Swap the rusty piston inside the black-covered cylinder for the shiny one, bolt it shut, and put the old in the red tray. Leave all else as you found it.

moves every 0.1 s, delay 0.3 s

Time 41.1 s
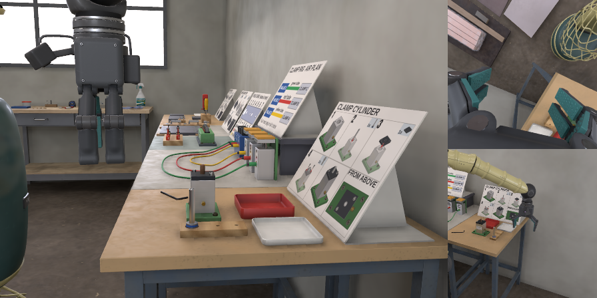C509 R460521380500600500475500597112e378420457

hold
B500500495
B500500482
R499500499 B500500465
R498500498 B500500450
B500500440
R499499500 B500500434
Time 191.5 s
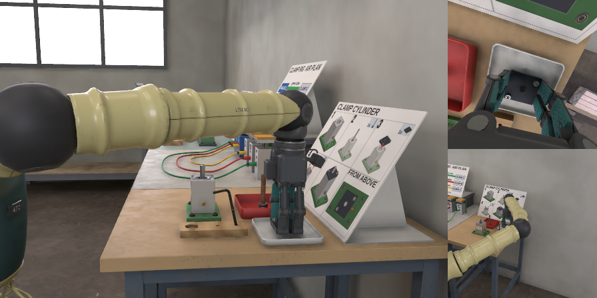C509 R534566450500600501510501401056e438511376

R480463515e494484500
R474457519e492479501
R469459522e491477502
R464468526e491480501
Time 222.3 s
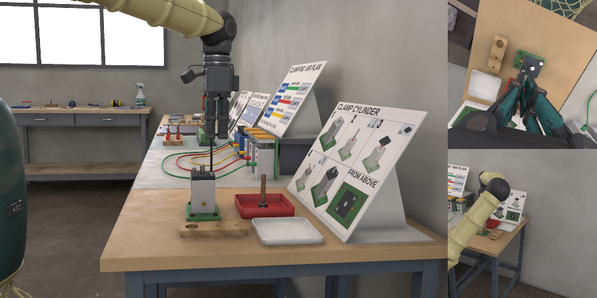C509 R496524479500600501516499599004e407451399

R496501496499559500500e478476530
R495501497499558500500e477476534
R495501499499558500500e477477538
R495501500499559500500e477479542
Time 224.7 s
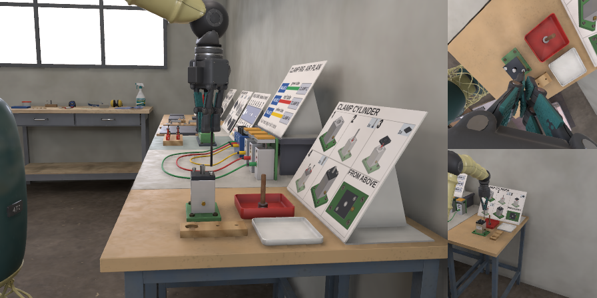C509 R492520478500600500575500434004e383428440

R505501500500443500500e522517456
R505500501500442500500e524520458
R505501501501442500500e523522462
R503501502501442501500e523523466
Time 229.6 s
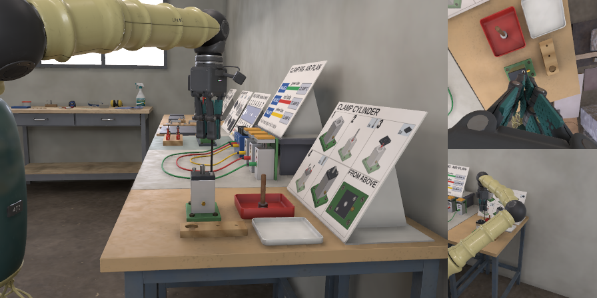C509 R492524481500600500426500433004e425479383

R505501501499556499500e489479511
R505501500499556500500e488479512
R505501498499556500500e487479512
R504501497499556499500e486478512
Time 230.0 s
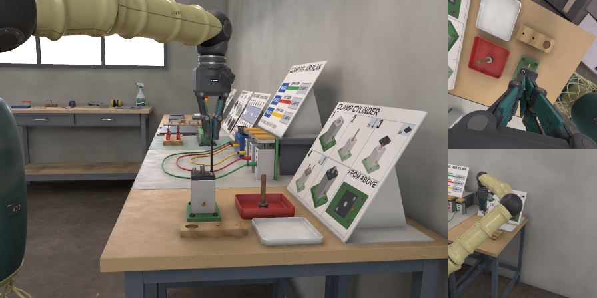C509 R494524482500600500400500510004e420470387

R503501497499556500500e485477513
R502501496499556500500
R502501495499558500500e484477517
R500501495499559500500e483478517
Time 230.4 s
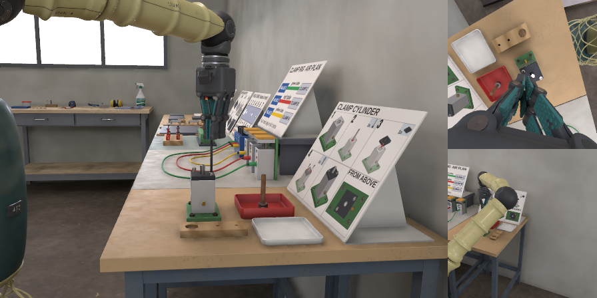C509 R495524481500600501433500574004e415460392

R499501494499558501500e482477520
R498501495499558501500e481475523
R497501496499558500500e479475525
R496501497499559500500e478475528
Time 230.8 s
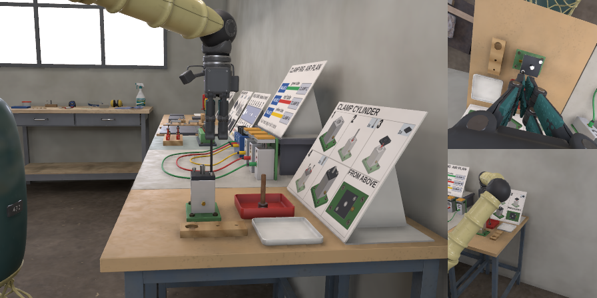C509 R496524479500600501525499597004e407450400

R495501497499559500500e477476531
R495501498499558500500e477477535
R495501499498558500500e477478539
R495501501498559500500e477480544
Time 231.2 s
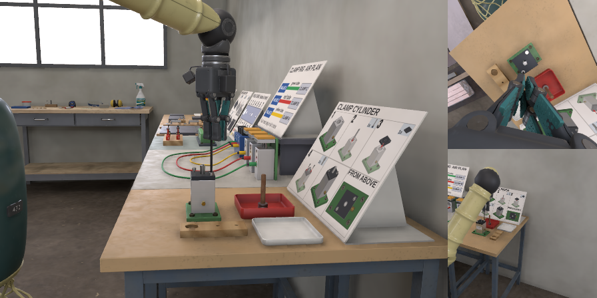C509 R495524477500600501586500552004e398439411

R495501501498557500500e478482547
R495501502498551500500e480486546
R496501502498544500500e484490541
R498501502499533500500e489494532
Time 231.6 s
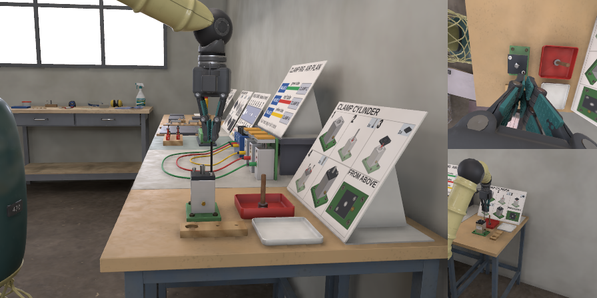C509 R492524477500600501591501457004e388431429

R499500501499521501500
R500497501499507501500
R500493500499498500500
R500489500
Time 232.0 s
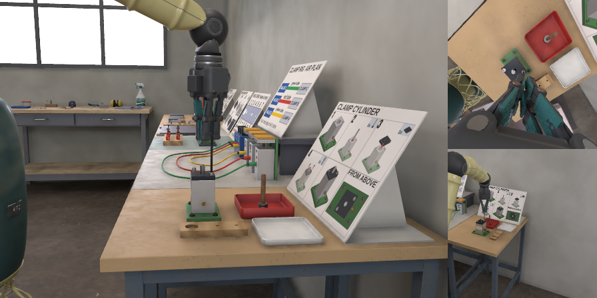C509 R491525478500600501560500420004e383428442

R499489500
R500494501500499500500
R500498500
hold
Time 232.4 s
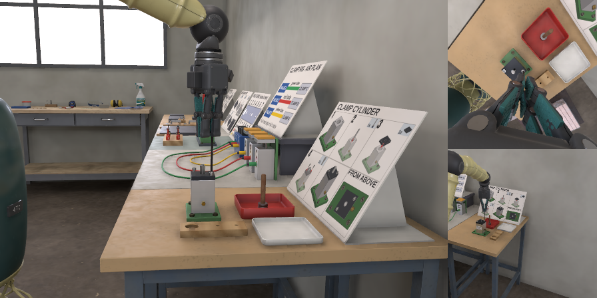C509 R491521478500600500559500419004e382427443

hold
R501500501500490500500e505503487
R502500500500477500500
R503501497501464501500
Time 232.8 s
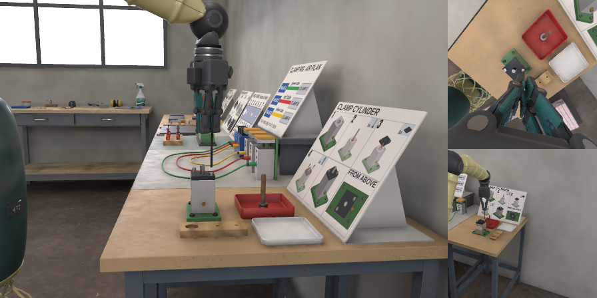C509 R491520478500600500560500420004e382427442

R503500498501455501500e517510461
R504500499500448500500
R505500500500444500500e522517457
R504501501501443501500e524521457
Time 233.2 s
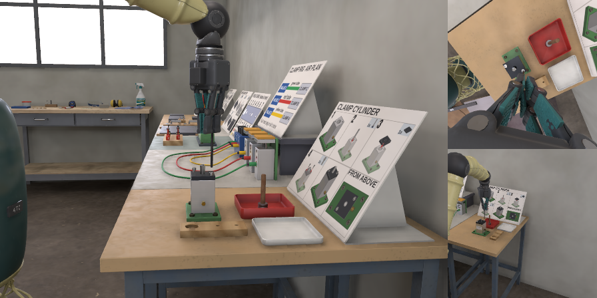C509 R492520477500600500587500450004e387431429

R505501501501442501500e524522462
R504501502501442500500e523523467
R503500504501442500500e522524470
R503500504500443500500e522525474
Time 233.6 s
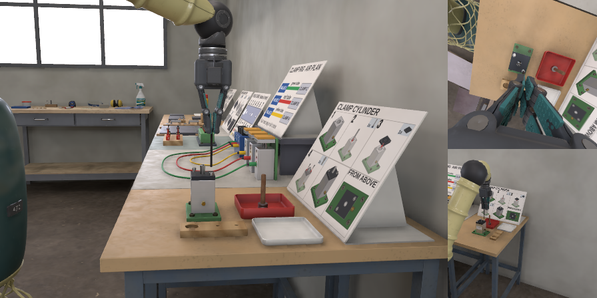C509 R494521477500600500595500531004e397439412

R502500504500442500500e522525477
R501501506501442501500e521524479
R500501506501442501500e520524482
R499501505500442500500e519524483
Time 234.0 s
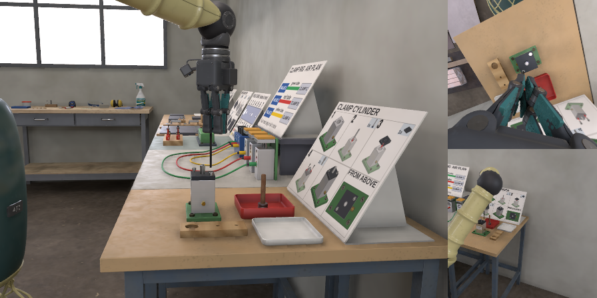C509 R496520479500600500537500593004e406449400

R498501505500442500500e518524485
R497500504500442500500e516523486
R496500504501442501500e515523487
R496501503501443501500e514522488
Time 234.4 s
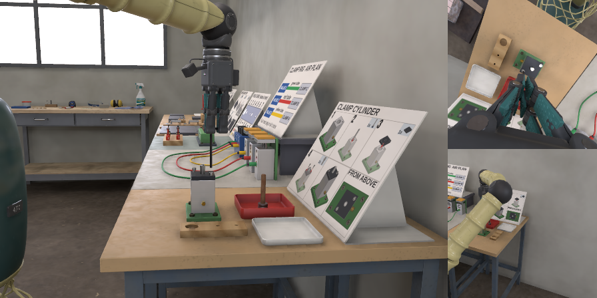C509 R496521481500600500452500588004e414460393

R496501501500444500500e513522489
R495501501500445500500e513522490
R495500500500445501500e512521490
R496500499500445501500e511521491
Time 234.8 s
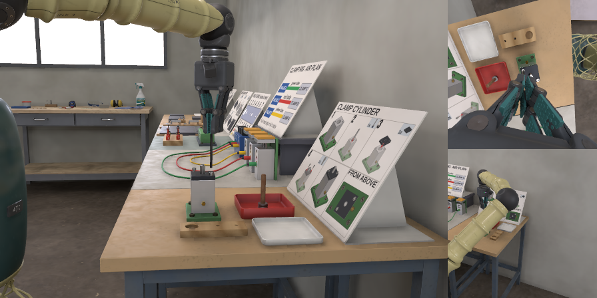C509 R494521482500600500402500520004e420469387

R496501498501445501500e510521491
R496502498501446501500e510521491
R497501496500446500500e510520492
R499501496500447500500e509519493
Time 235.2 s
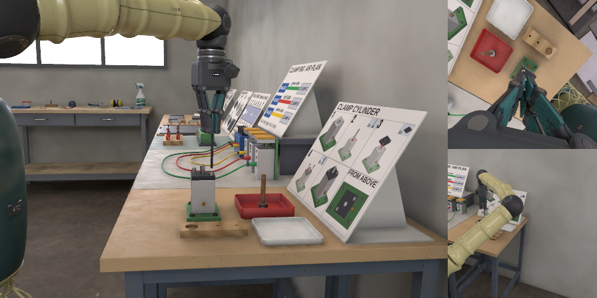C509 R492521481500600500426500433004e425478383

R499501496500447501500e508519494
R500501496500449501500e504511496
R501501496501451500500e499502497
R500499497501457500500e500502497
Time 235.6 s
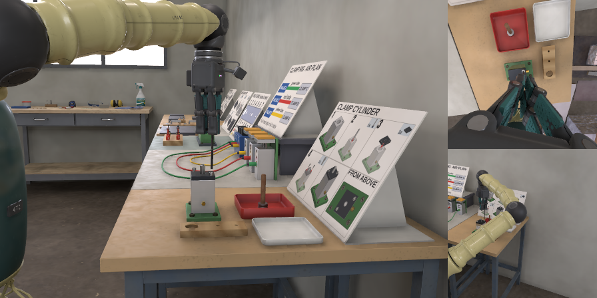C509 R491521479500600500497500400004e429487380

R500499498500469500500
R501501499500480500500
R501503500500490500500
R500504500
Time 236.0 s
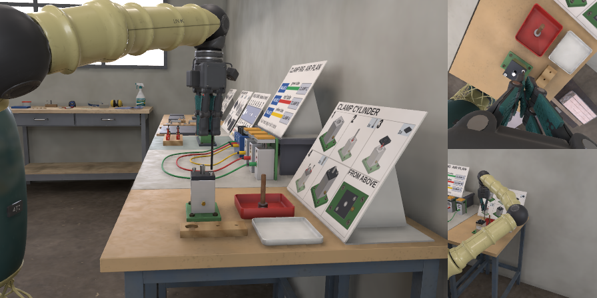C509 R491521478500600500552500415004e429489378

R500504500
R499504500
R499504500
R500504500
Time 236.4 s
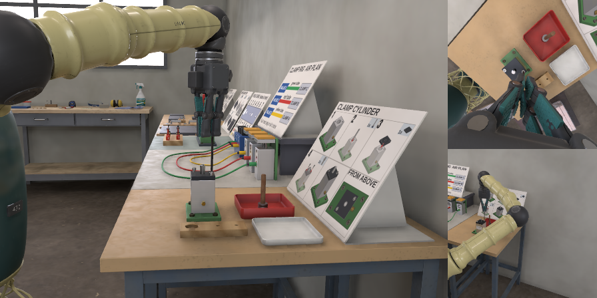C509 R492523478500600500563500422004e429490378

hold
hold
hold
R500501502500511500500e500500501
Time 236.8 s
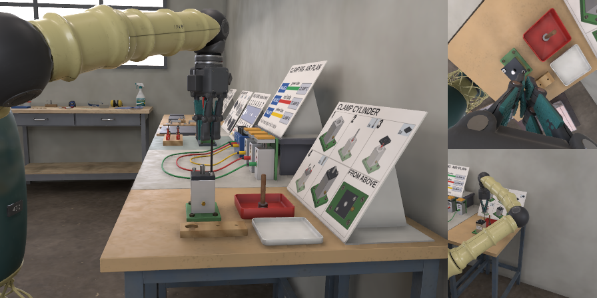C509 R492524478500600500563500422004e429490377

R499502503499523500500
R499502504499536500500e495489503
R499502504500546500500e493485504
R500502505500551500500e492483505
R500502505500553500500e492481507
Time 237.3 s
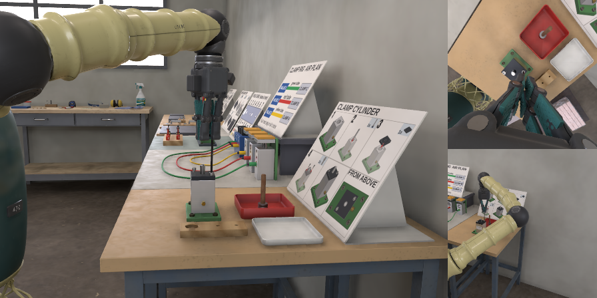C509 R491524478500600500543500410004e428488378

R501502505499554500500e492480508
R501501505499554500500e492481509
R502501505499554500500e491480510
R503501504500555500500e490479511
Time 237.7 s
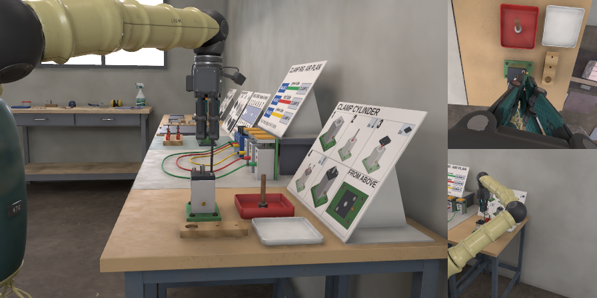C509 R491524480500600500469500405004e425479381

R504501503500556499500e489478512
R505501502499556499500e489478513
R505501501499556500500e489478514
R505501500499556500500e488478514
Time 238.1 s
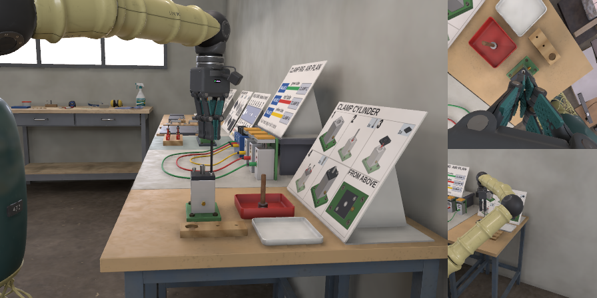C509 R493524482500600500405500468004e420471386

R505501498499556499500e486478515
R504501497499557500500e485477516
R503501496499558500500e484476518
R503501495499559500500e483476519
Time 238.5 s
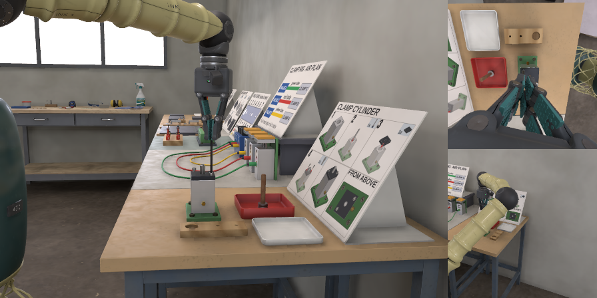C509 R495524482500600500408500540004e415461392

R501501495499559500500e482476521
R500501495499558500500e482476523
R499501495499558500500e481476525
R498501495499559500500e480476527
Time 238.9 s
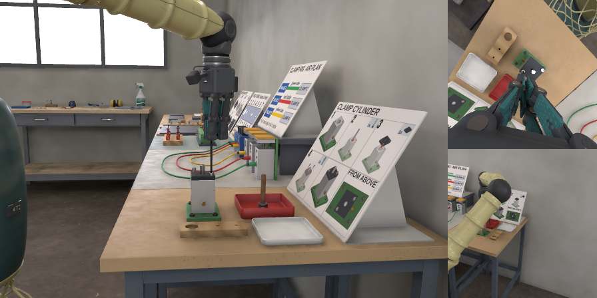C509 R496524480500600501473499596004e408451400

R497501496499559500500e479476530
R496501496499558500500e478477534
R495501497499558500500e477478537
R495501499499558500500e477480541
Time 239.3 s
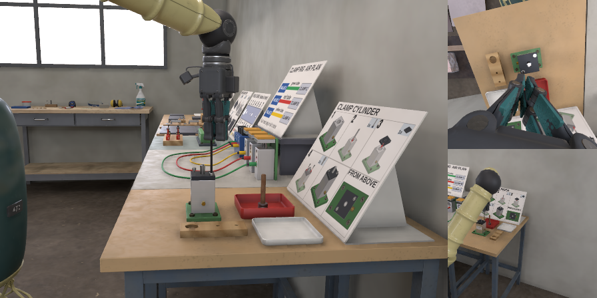C509 R496525478500600501566500575004e399441411

R495501500498558500500e478481545
R495501501498559500500e478484549
R495501501498556500500e479487550
R495501502499551500500e482491548
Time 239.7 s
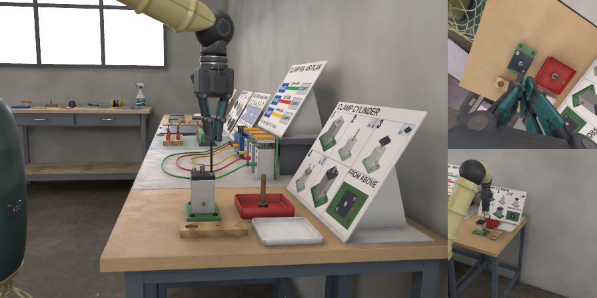C509 R493525477500600501600500497004e390432427

R497501502499543500500e486494543
R498500502498532501500
R499499502499519501500
R499496501499506500500
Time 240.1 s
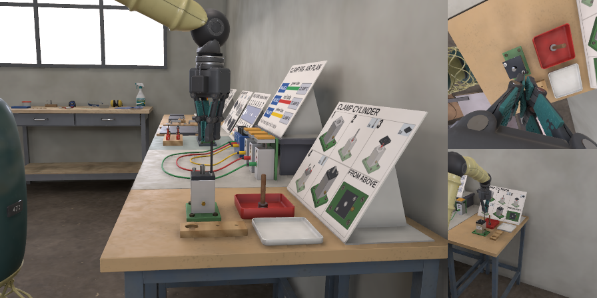C509 R492525477500600501575501434004e382428447

R499492500500498500500
R500488499500497500500e499499493
R500490500e499499495
hold
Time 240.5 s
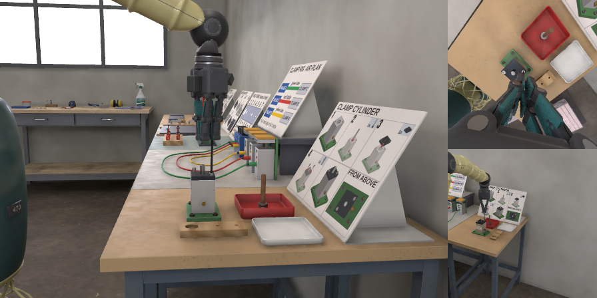C509 R491523478500600500559500419004e380427452

hold
R500500500
hold
R500499500500496500500
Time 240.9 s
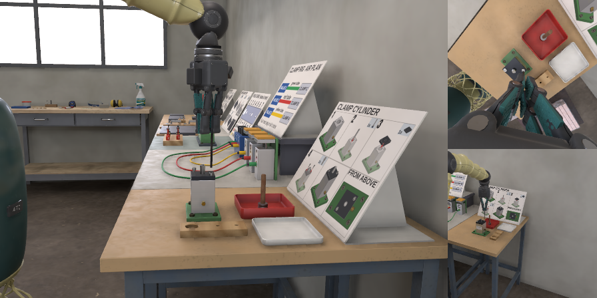C509 R491521478500600500559500420004e380427451

R501500501500486500500
R502500500500474500500
R503501498500462500500e513505464
R504500498501452500500
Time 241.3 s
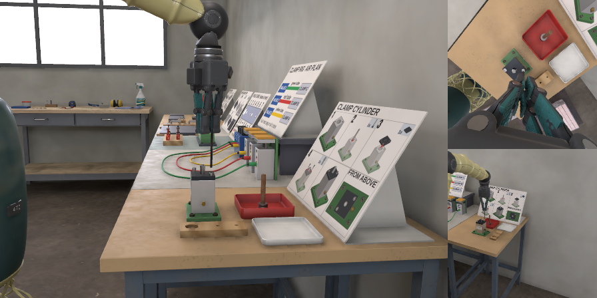C509 R491521478500600500567500426004e381427449

R504500498501446501500e520511453
R504500500500444501500e522514454
R505500501500442500500e523517456
R505500502501442500500e523520460
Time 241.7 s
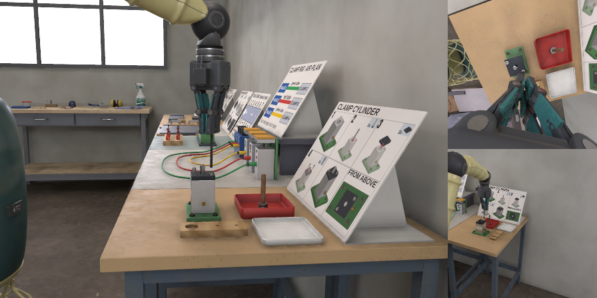C509 R493521477500600500599500484004e387430431

R504501503501442501500e523521463
R503501504501442501500e523522467
R502500504501443500500e522523470
R501500504501442500500e521524472
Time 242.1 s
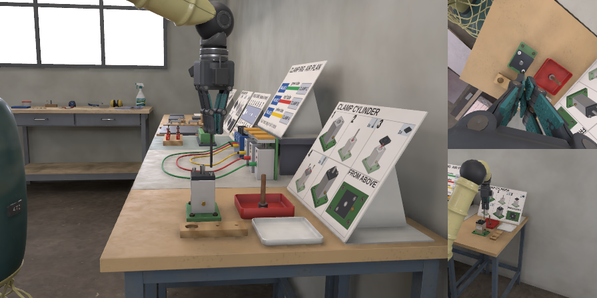C509 R495521478500600500582500557004e397438413

R500501505500442500500e521524476
R500501506500442500500e521524479
R499501505500442501500e520524480
R498500504501442501500e518524482
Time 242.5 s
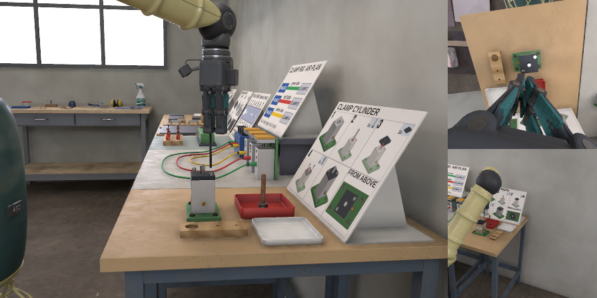C509 R496521479500600500509500600004e406448401

R497501504501442500500e517524483
R496501504501443500500e516524484
R496500502500443500500e515523486
R496501501500444500500e514522487
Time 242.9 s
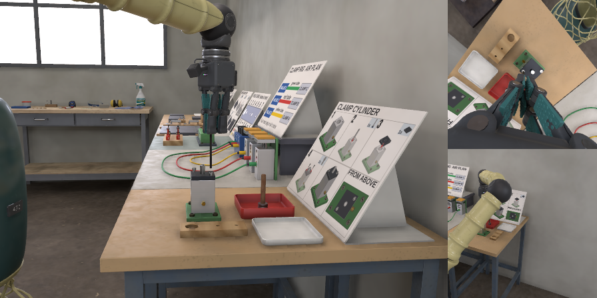C509 R495521481500600500429500571004e413459393

R495501500500445501500e513522488
R495501500500445501500e512521489
R496501499501445501500e512522489
R497500498501445501500e511522489
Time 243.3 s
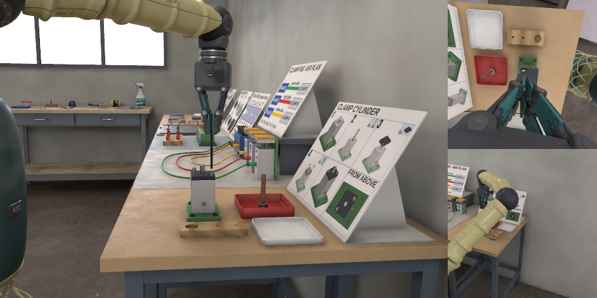C509 R493521482500600500402500483004e419468387

R497501497500446500500
R497501497500447500500e510520492
R498500496500447500500
R500501495501447501500e510521493
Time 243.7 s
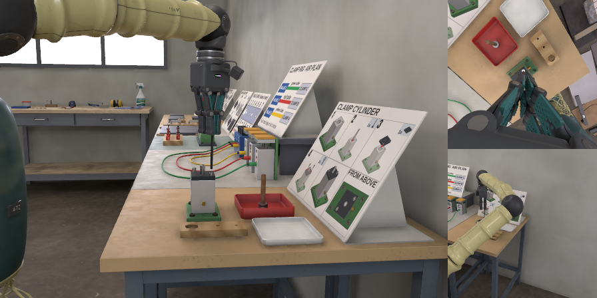C509 R492521481500600500446500416004e424477382

R500501496501449501500e510521494
R501501497500452500500e509519496
R501501498500461500500
R501501498500472500500
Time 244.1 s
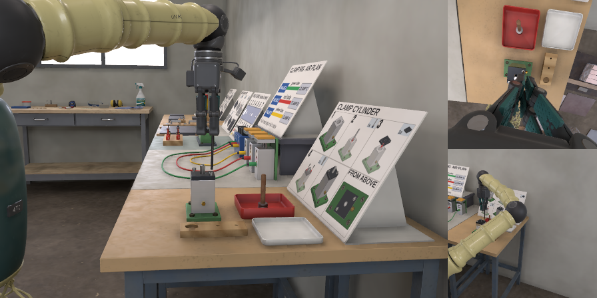C509 R491521479500600501512501401004e428486379

R500501499500483500500
R500502500
R500503501
R500504501
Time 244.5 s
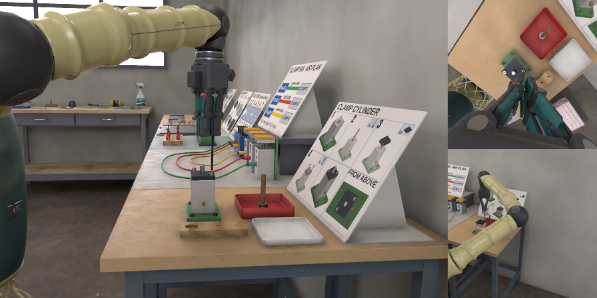C509 R492522478500600500560500420004e430491378

R499504500
R500504500e502505498
R500504500
hold
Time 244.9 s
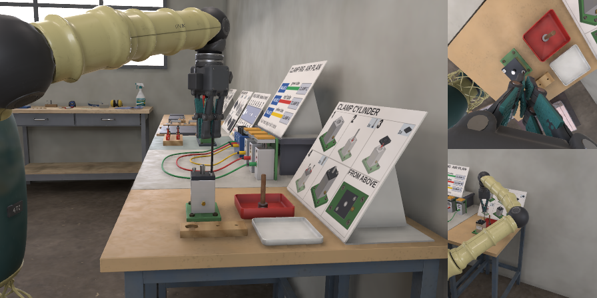C509 R492524478500600500562500422004e430491378

hold
R500501501499509500500
R499501502499520500500
R498501503500531500500e496490502
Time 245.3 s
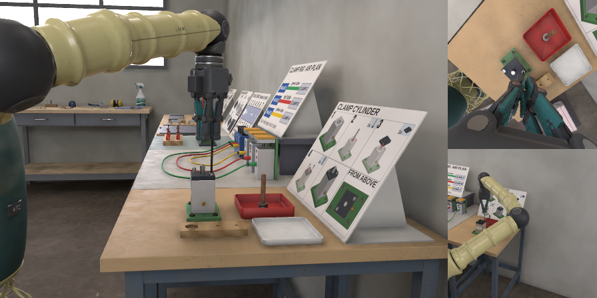C509 R492524478500600501562500422004e430492377

R498501504500539500500
R499501504500542500500e495487505
R500501504499543500500e495487506
R501501504500543501500e494485507
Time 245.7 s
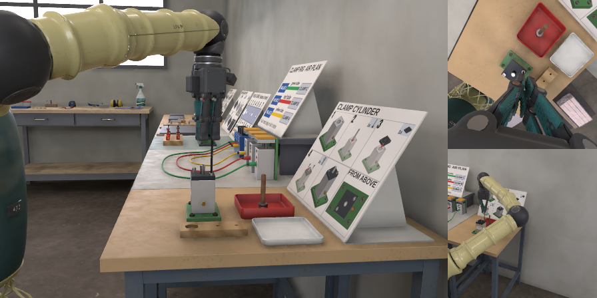C509 R491524479500600500524500403004e428487378

R501501504500541500500e494485507
R501501504499533500500
R501501503499524500500
R500501502500513500500
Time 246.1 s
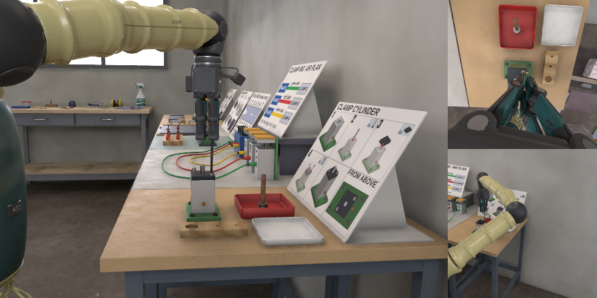C509 R491524480500600501471501404004e425482380

hold
R500501501500503501500
hold
hold
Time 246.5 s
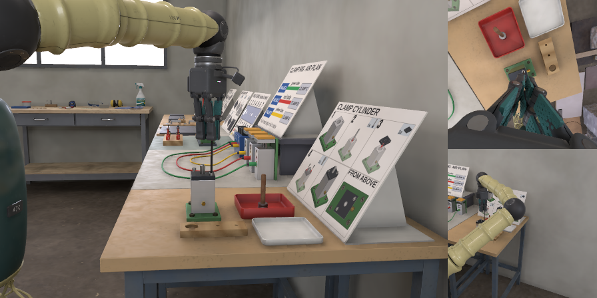C509 R491524481501600500446501416005e424479381

R500500501500496501500
R500499500500490501500
R500497500500489501500
R499494500500492500500e502504498
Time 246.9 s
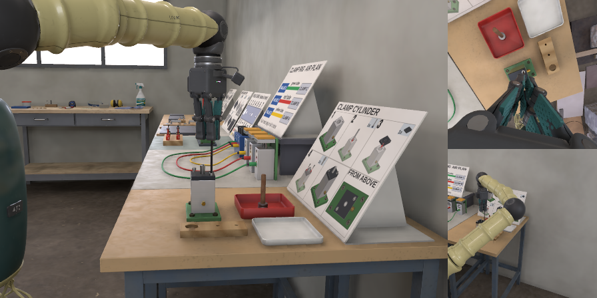C509 R491524481500600500447500415004e424479382

R499491500
R500489500500498500500
hold
R500497501
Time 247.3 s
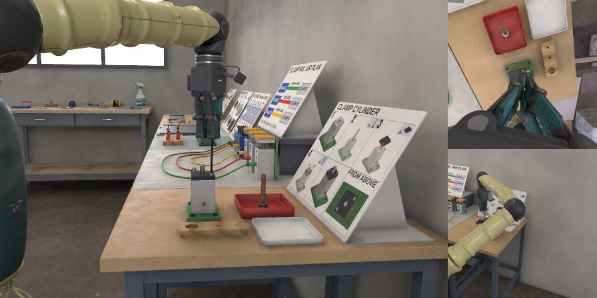C509 R491522480500600500457500410004e425480381

hold
hold
R496497502500496500500
R493494504500490500500
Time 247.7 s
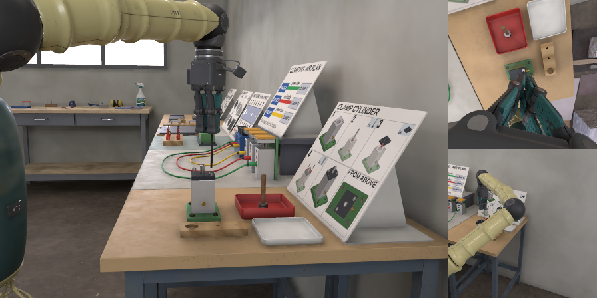C509 R491520481500600500458500409004e425479382

R487492507500481500500
R482492510500474500500e503505499
R480497511500471501500
R481502511501472501500
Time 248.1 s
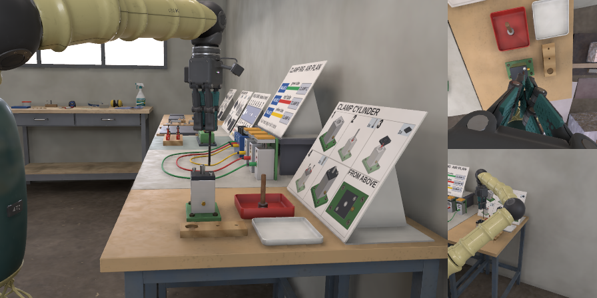C509 R487518483500600500478500402004e425479382

R485505509501478501500
R490504506500486500500
R495502503500493500500
hold
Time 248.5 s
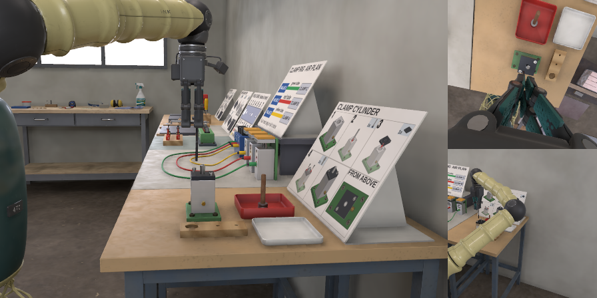C509 R480519487500600500515500401004e426481381

hold
hold
hold
hold
